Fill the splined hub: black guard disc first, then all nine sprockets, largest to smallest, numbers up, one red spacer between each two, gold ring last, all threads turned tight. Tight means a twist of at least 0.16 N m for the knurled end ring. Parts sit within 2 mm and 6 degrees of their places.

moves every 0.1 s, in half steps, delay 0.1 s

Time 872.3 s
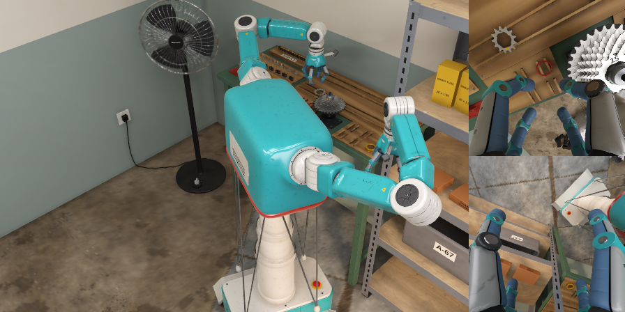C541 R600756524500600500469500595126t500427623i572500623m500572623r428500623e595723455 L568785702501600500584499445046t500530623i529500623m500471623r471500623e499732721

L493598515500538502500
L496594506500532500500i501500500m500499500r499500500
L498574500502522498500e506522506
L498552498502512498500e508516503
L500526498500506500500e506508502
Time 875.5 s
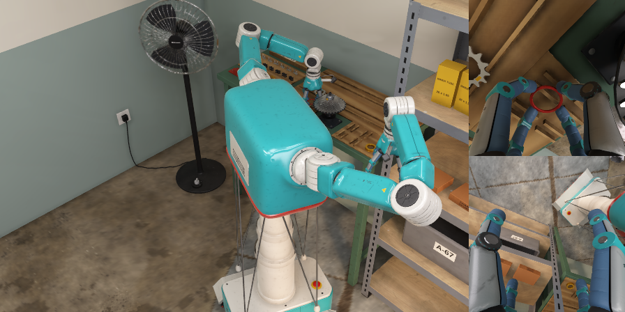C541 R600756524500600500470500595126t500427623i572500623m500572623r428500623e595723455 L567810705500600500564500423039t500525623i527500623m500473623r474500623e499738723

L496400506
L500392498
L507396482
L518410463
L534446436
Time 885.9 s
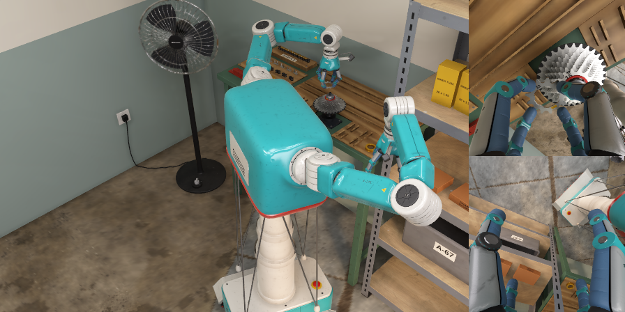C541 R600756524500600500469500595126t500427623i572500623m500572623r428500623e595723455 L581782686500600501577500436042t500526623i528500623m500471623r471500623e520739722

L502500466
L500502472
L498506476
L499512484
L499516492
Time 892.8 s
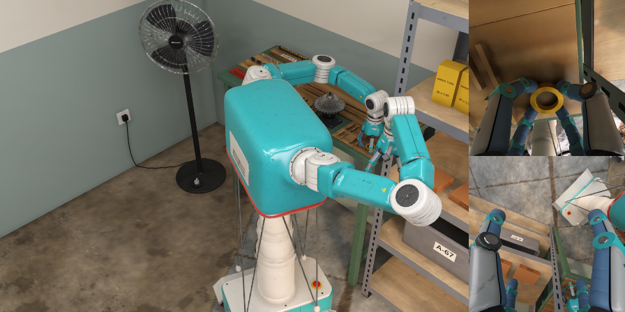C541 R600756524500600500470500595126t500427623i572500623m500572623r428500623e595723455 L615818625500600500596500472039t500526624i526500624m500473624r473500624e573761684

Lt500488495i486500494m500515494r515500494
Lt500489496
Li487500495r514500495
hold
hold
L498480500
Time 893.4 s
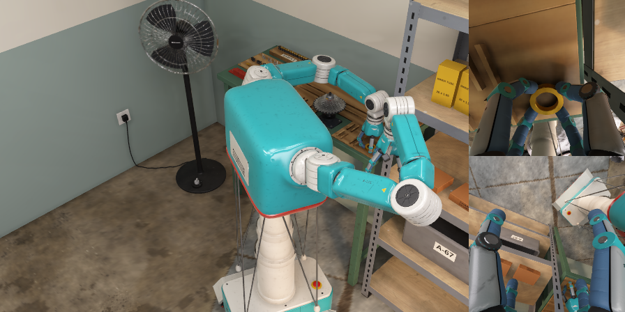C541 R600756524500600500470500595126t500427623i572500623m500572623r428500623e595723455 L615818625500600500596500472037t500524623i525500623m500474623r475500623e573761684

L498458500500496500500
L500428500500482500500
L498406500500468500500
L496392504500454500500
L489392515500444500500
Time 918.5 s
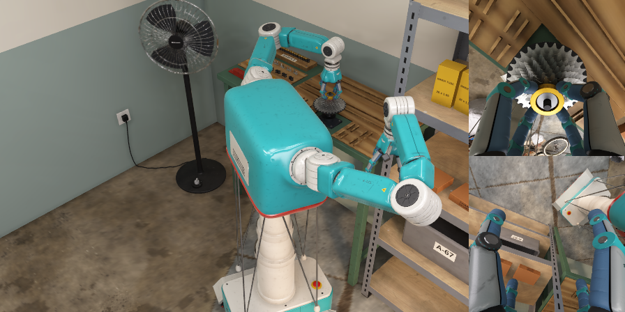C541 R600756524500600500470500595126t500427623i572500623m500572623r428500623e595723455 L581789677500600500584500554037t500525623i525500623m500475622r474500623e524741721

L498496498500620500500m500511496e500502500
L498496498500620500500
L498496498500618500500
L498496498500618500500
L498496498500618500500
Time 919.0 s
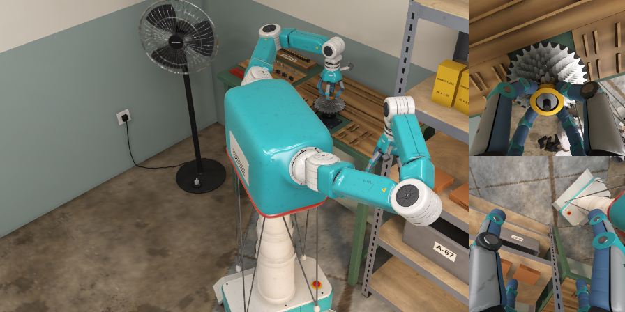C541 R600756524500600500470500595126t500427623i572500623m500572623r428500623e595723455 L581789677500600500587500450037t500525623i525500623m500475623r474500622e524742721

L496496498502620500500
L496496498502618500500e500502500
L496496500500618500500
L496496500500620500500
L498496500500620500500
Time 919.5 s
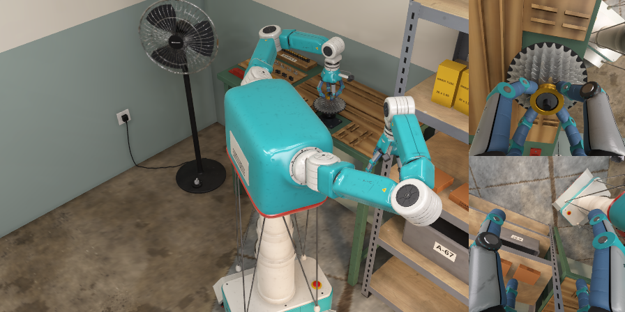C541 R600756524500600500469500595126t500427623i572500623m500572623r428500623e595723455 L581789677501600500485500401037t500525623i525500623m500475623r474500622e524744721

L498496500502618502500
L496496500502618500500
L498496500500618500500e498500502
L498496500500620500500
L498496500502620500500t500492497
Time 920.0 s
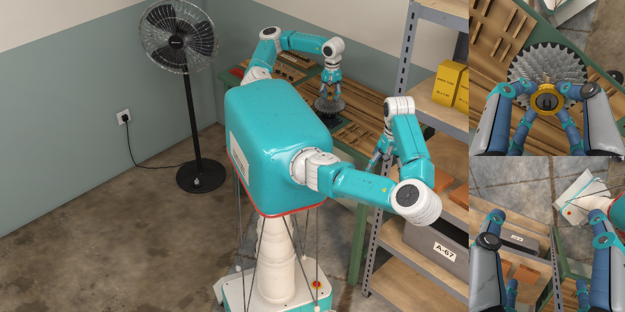C541 R600756524500600500469500595126t500427623i572500623m500572623r428500623e595723455 L581789677500600499405500468037t500525623i525500623m500475623r474500622e524746721

L498496500502620500500t500496498i495500498m500506498r505500498
L498496500500618500500t500501500i501500500m500499500r499500500
L498496500500588500500t500502500i502500500m500498500r498500500
L498496500500542500500t500503500i503500500m500497500r497500500
Lt500503500i503500500m500497500r497500500
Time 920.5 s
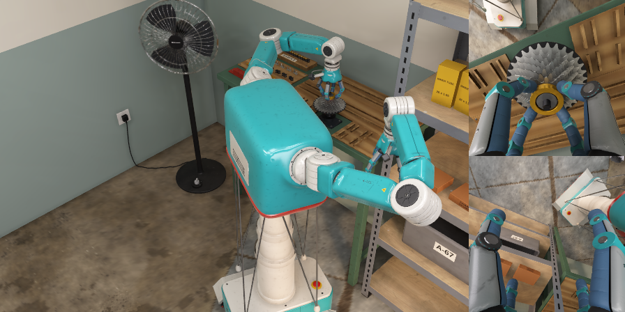C541 R600756524500600500470500595126t500427623i572500623m500572623r428500623e595723455 L581789677500600500413500549042t500527623i527500623m500472623r472500623e525747721

hold
Lt500502500i502500500m500499500r499500500
L500498500500468500500m500499500
L500496500500422500500t500501500i501500500
L498496500500392500500t500501500i501500500r499500500
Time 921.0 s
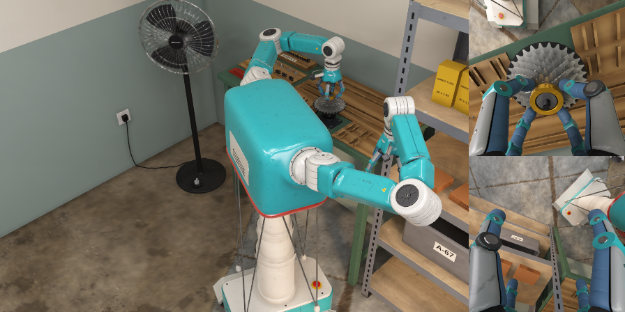C541 R600756524500600500470500595126t500427623i572500623m500572623r428500623e595723455 L581789677500600500406500534046t500530623i530500623m500470623r470500623e525747721

L498498500500382500500e496488502
L498498498500380500500
L498498498500380500500
L500498500500380500500
L500498500500380498500
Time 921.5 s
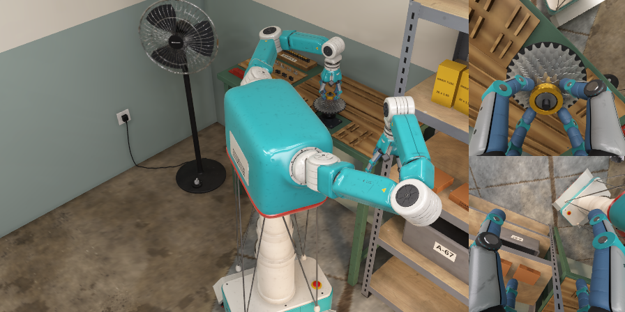C541 R600756524500600500470500595126t500427623i572500623m500572623r428500623e595723455 L581789677500600500425500433048t500531623i530500623m500470623r469500623e525745721

L498496500500382498500
L498496500500382500500
L498498498500380500500
L498498498500380500500e498490500
L498498500500380500500
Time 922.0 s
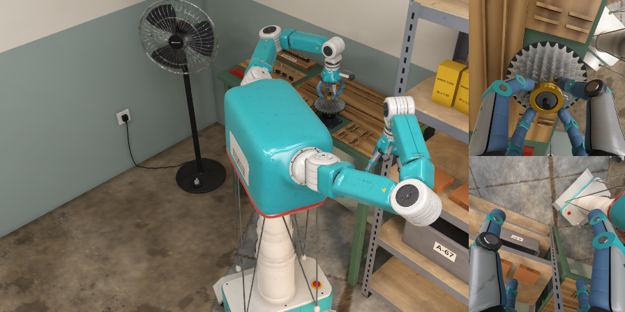C541 R600756524500600500469500595126t500427623i572500623m500572623r428500623e595723455 L581789677500600500525500403048t500531623i530500623m500470623r469500623e524744721

L500496500500382498500
L500498500500382498500
L500498500500380500500
L498498500500380500500
L498496500500382498500e494486500
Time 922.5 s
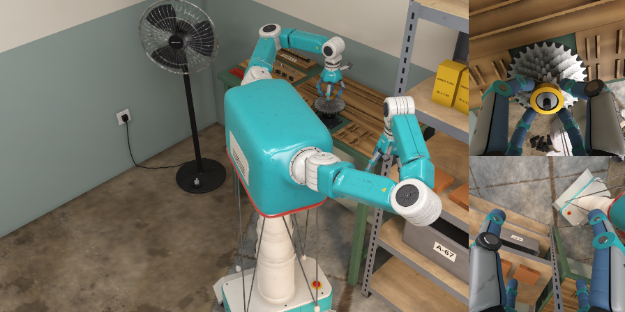C541 R600756524500600500469500595126t500427623i572500623m500572623r428500623e595723455 L581789677500600500599500489048t500531623i530500623m500470623r469500623e524742721

L498496500500382498500
L498498498500380500500
L500498498498380500500
L500498500498380500500t500499500m500501500
L498498500500380500500t500495500i496500500m500505500r504500500
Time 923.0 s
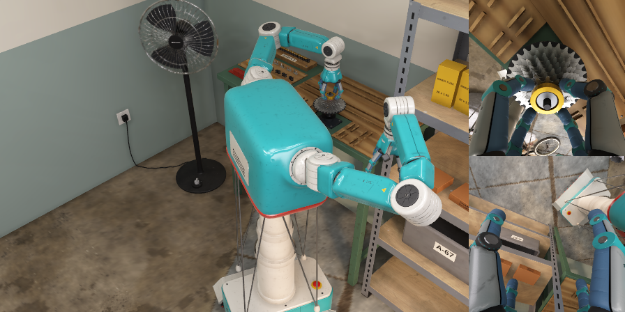C541 R600756524500600500470500595126t500427623i572500623m500572623r428500623e595723455 L581789677500600500555500583047t500531623i530500623m500470623r469500623e523740721

L498498500500382500500
L500496498500412500500t500495500i496500500m500505500r504500500
L498496500500458500500t500499500i496500500m500501500r504500500
L498498500t500497499i496500499m500505498r504500499
Lt500494497i492500497m500510496r508500497
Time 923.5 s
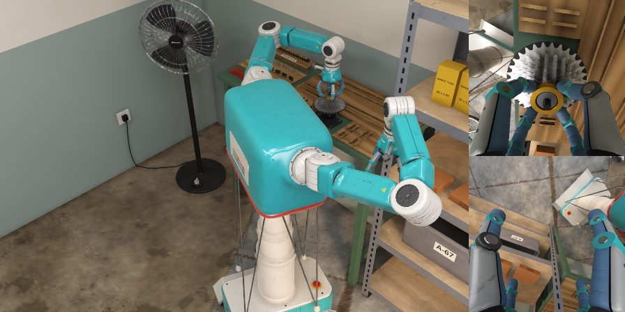C541 R600756524500600500469500595126t500427623i572500623m500572623r428500623e595723455 L581788677500600500497500600040t500527623i526500623m500473623r473500623e524740721

L498498498500500500500t500492497i490500496m500512495r510500496
Lt500494498i493500497m500509497r508500497
L498496500500510500500t500492497i490500496m500512496r511500496
L498496500500548500500t500490496i487500495m500515495r513500495
L498496500500586500500i486500495m500516494r514500495
L500496500500604500500t500490496e500498500
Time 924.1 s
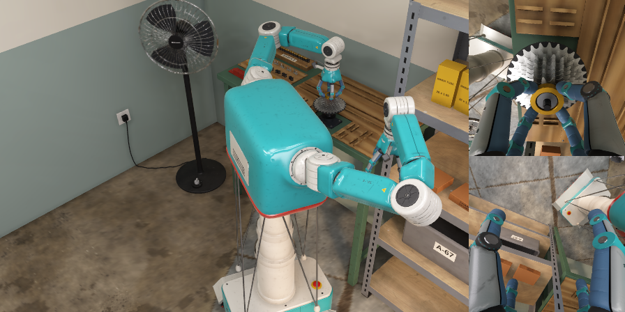C541 R600756524500600500469500595126t500427623i572500623m500572623r428500623e595723455 L581789677500600500511500599037t500525622i525500622m500474622r474500622e523740721

L500496498500608500500i487500495r515500494
L498496498500608500500
L498496498500610500500
L498496498502608500500
L498496498500608500500
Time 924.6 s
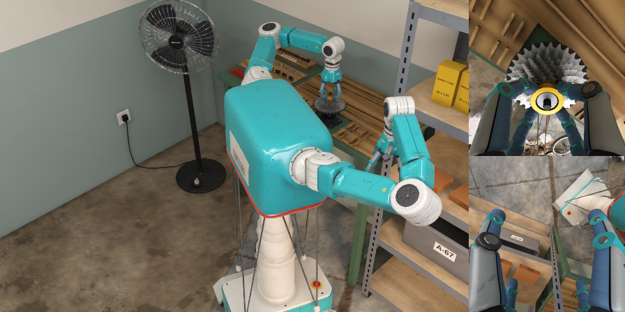C541 R600756524500600500469500595126t500427623i572500623m500572623r428500623e595723455 L581789677500600500589500546037t500525622i525500622m500475622r474500622e524741721

L498496498500608500500
L498496498500608500500
L498496498500608500500
L498496500500610500500
L498496500500608500500e500502500
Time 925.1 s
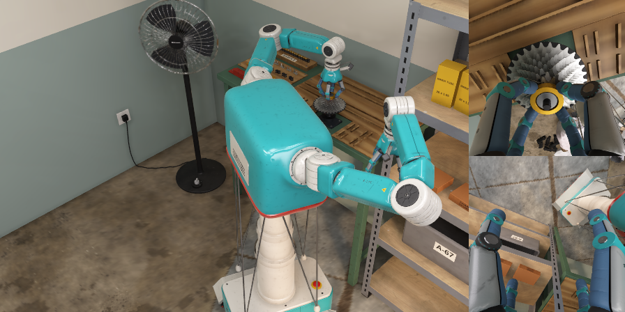C541 R600756524500600500470500595126t500427623i572500623m500572623r428500623e595723455 L581789677500600500582500443037t500525622i525500622m500475622r475500622e524743721

L498496498500608500500
L498496498500608500500
L498496500500602500500
L498496500500578500500
L498496500500556500500
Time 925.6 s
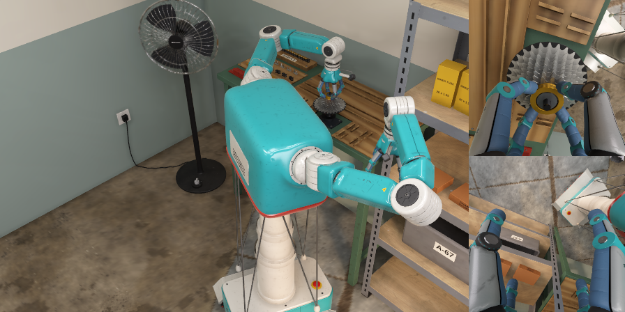C541 R600756524500600500469500595126t500427623i572500623m500572623r428500623e595723455 L581789677500600500509500400037t500525622i525500622m500475622r475500622e524744721

L498496500500546500500
L498496500500542500500
L498496500500542500500
L498496500500542500500
L498496500500542500500r513500495
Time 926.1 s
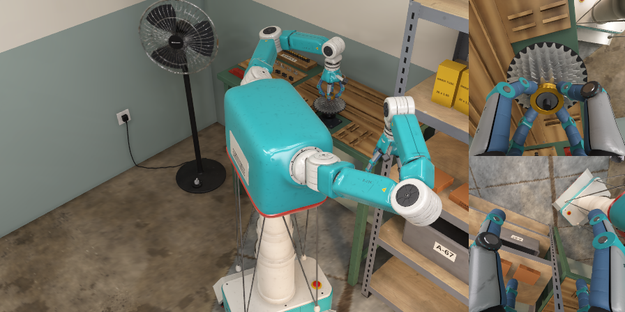C541 R600756524500600500470500595126t500427623i572500623m500572623r428500623e595723455 L581789677500600500464500407037t500525622i525500622m500475622r475500622e525745721

L498496500500542500500e498496502
L498496500500542500500
L498496500502542500500
L498496500502542500500
L498496500500542500500
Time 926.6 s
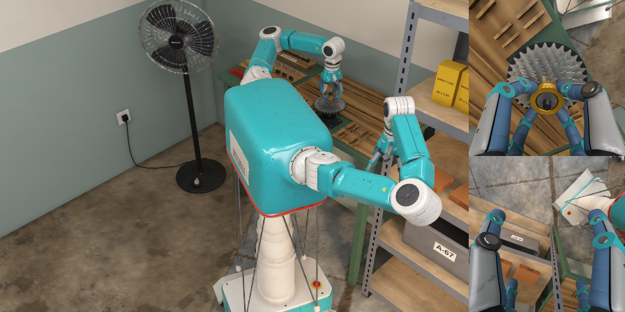C541 R600756524500600500469500595126t500427623i572500623m500572623r428500623e595722455 L581789677500600500431500427037t500525622i525500622m500475622r475500622e525745721

L498496500500544500500
L498496500500542500500
L498496500500530500500
L498498500500490500500
hold
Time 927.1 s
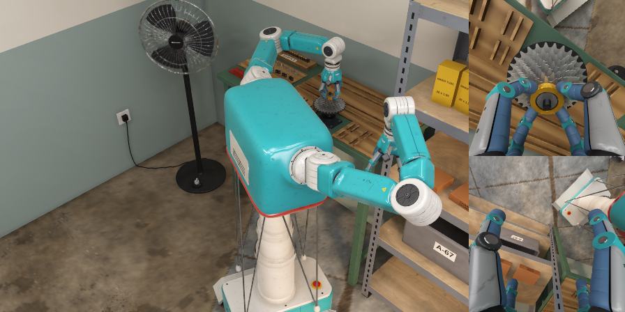C541 R600756524500600500470500595126t500427623i572500623m500572623r428500623e595722455 L581789677500600500411500455037t500525622i525500622m500475623r474500622e525746721

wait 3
Lt500493498i491500497m500510496r509500497
Lt500498499i498500499m500503499r502500499
Lt500501500i501500500m500499500r499500500
Lt500502500i502500500m500498500r498500500
Lt500504500i503500500m500497500r497500500
Lt500506500i505500500m500494500r494500500
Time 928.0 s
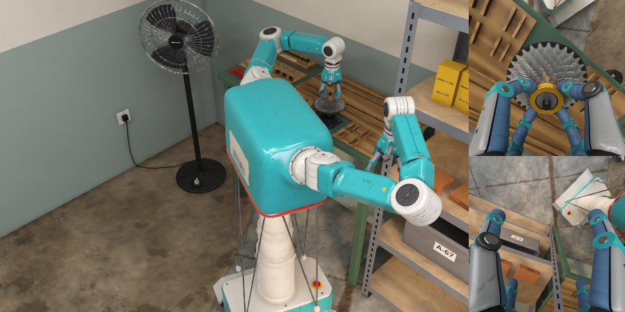C541 R600756524500600500469500595126t500427623i572500623m500572623r428500623e595722455 L581789677500600500415500448042t500528623i528500623m500472623r472500622e525746721

Lt500507500i508500500m500492500r493500500
Lt500506500
Lr496500500
Lr498500500
L500492498t500506501i506500501m500494501r493500501
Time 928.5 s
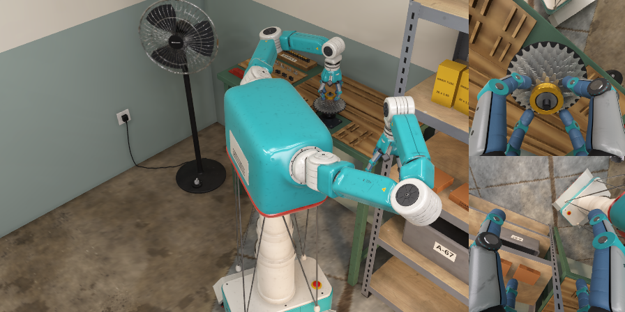C541 R600756524500600500469500595126t500427623i572500623m500572623r428500623e595722455 L581789677500600500415500448057t500535623i535500623m500465623r466500622e525746721

L500474498t500506501i507500501m500494501r493500501
L498452498m500494500
L496428498t500503500i503500500
L491414493e500448496
L481410483e498442494
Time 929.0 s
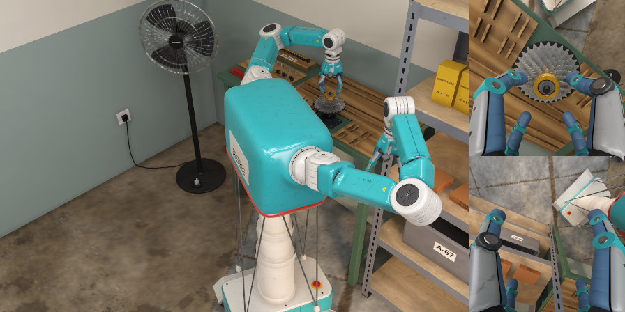C541 R600756524500600500470500595126t500427623i572500623m500572623r428500623e595722455 L581775676500600500415500448070t500542624i541500623m500458623r459500623e526739720

L474418478e493442492
L474440478e492456495
L481462483e494472496
L489482491
hold
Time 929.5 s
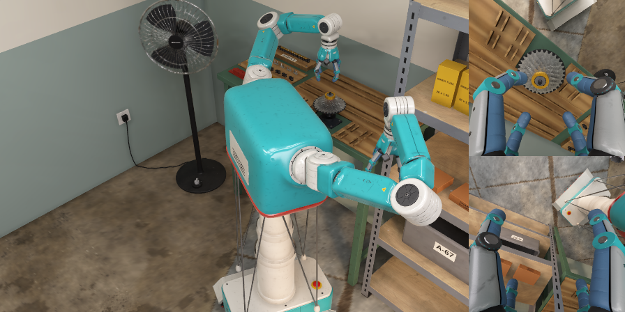C541 R600756524500600500469500595126t500427623i572500623m500572623r428500623e595722455 L576762672500600500415500448071t500542623i542500623m500458623r459500623e525728719

hold
hold
hold
L504510504t500495500i495500500m500505500r505500500
L509526507
L513542511t500495500i495500500m500505500r505500500
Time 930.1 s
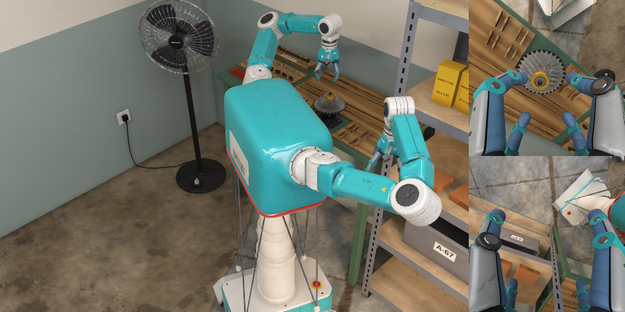C541 R600756524500600500469500595126t500427623i572500623m500572623r428500623e595722455 L577764672500600500415500448065t500539624i539500623m500461623r461500623e525730719

L517554515t500495500i495500500m500505500r505500500
L519562517t500497499i496500499r504500499
L519564515t500493498i490500498m500509498r510500498
L513558511t500497499i497500499m500502499r503500499
L506546506t500500501i501500500m500500501r499500500
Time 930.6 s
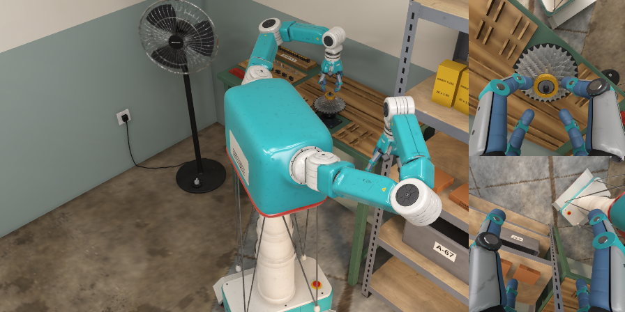C541 R600756524500600500470500595126t500427623i572500623m500572623r428500623e595722455 L581781676500600500415500448050t500532622i530500622m500469622r470500622e525737720

L500534502500500498500t500502501i503500501m500498501
L498526500r497500501
L498518500
L500514500
L500508498
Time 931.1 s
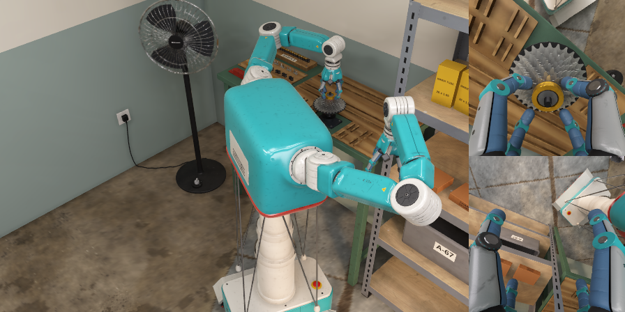C541 R600756524500600500470500595126t500427623i572500623m500572623r428500623e595722455 L582788676500600500415500448054t500534623i534500623m500466623r466500623e524741721

hold
hold
Lt500496500i496500500m500504500r504500500
Lt500495500i495500500m500505500r505500500
Lt500495500i495500500m500505500r505500500
Lt500495500i495500500m500505500r505500500
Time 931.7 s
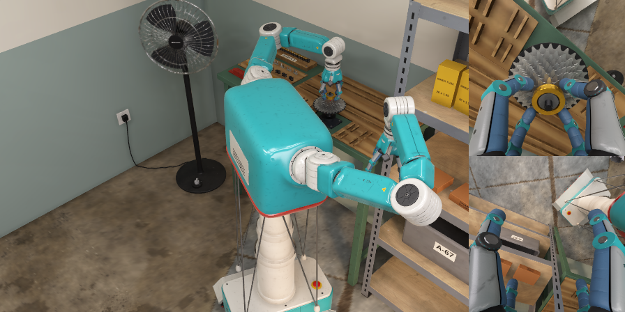C541 R600756524500600500469500595126t500427623i572500623m500572623r428500623e595722455 L582789676500600500415500448045t500529623i530500623m500470623r470500623e524741721

Lt500495500i495500500m500505500r505500500
Lt500498500i498500500m500502500r501500500
Lt500497499i495500498m500505498r506500498
Lt500493497i490500496m500511496r512500496
hold
hold
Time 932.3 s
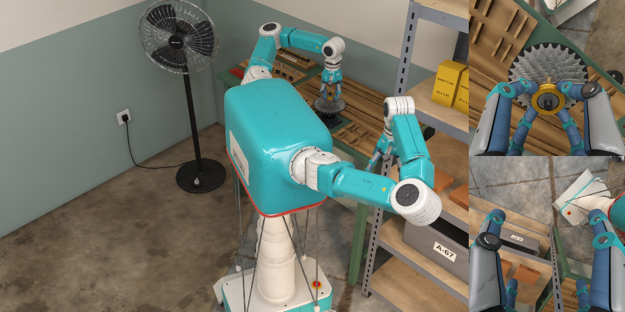C541 R600756524500600500469500595126t500427623i572500623m500572623r428500623e595722455 L582789676500600500415500448038t500526623i524500622m500475623r472500623e524741721

L500496500500506500500r511500496
L500496500500510500500t500492497i491500497m500511496r513500495
L500496500500512500500t500491496i490500496m500512495r514500494
L500496500500512500500t500490496i488500495m500514494r516500494
L500496500500512500500
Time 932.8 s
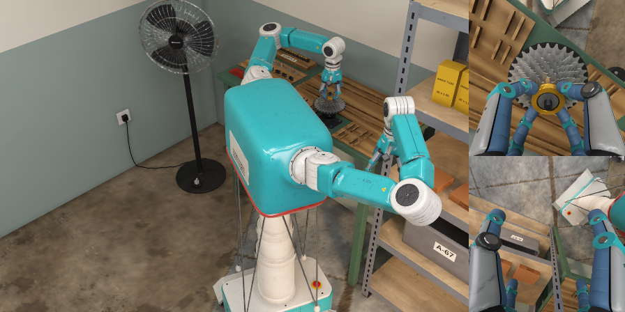C541 R600756524500600500469500595126t500427623i572500623m500572623r428500623e595722455 L582789676500600500412500453037t500525623i524500622m500475622r473500623e524741721

L500498500500500500500
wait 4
Lm500513495r515500494
Lt500495498i495500498m500506498r507500498
Lt500501500i501500500m500499500r500500501
Lt500502500i502500500m500498500r498500500
Lt500503500i503500500m500497500r497500500
Lt500503500i504500500m500496500r497500499
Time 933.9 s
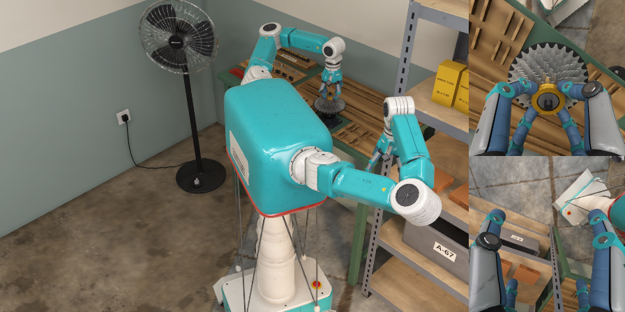C541 R600756524500600500469500595126t500427623i572500623m500572623r428500623e595722455 L582789676500600500411500454040t500527623i525500622m500474622r471500623e524741721

Lt500507500i508500500m500493500r493500499
Li508500501m500493500r495500500
Lt500505500i507500501
Lm500497501r498500501
hold
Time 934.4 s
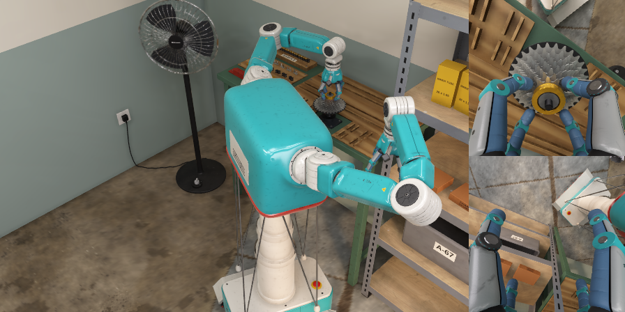C541 R600756524500600500469500595126t500427623i572500623m500572623r428500623e595722455 L582789677500600500411500454056t500535623i534500623m500466622r465500623e525741721

L498486498t500507500i507500500m500493500r493500500
L498468498m500493500
L498442498
L496418498
L487410491
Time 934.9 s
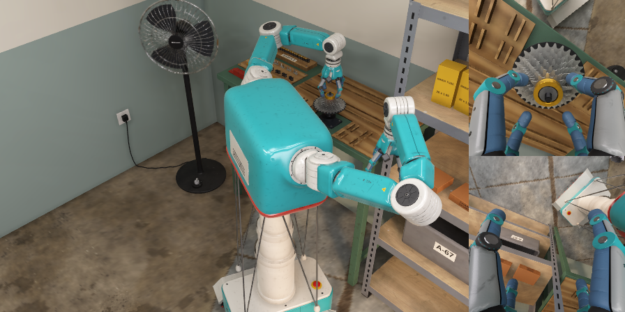C541 R600756524500600500470500595126t500427623i572500623m500572623r428500623e595722455 L582780676500600500411500454069t500542623i540500623m500459623r459500623e525737720

L475412480
L470428476
L475450480
L485472489
L494488496
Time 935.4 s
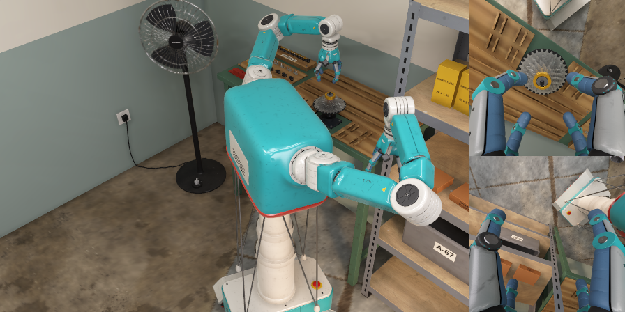C541 R600756524500600500469500595126t500427623i572500623m500572623r428500623e595722455 L576763672500600500411500454070t500542623i541500623m500458623r458500623e525731719

hold
L498498498
hold
hold
hold
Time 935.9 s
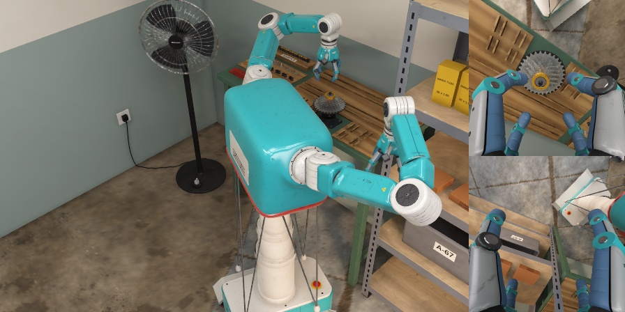C541 R600756524500600500469500595126t500427623i572500623m500572623r428500623e595722455 L576762672500600500411500454070t500542623i541500623m500458623r458500623e525730719

hold
hold
hold
hold
hold
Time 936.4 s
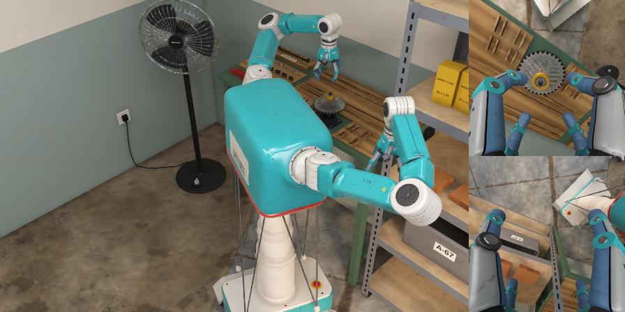C541 R600756524500600500469500595126t500427623i572500623m500572623r428500623e595722455 L576762672500600500411500454070t500542623i541500623m500458623r458500623e525730719

done
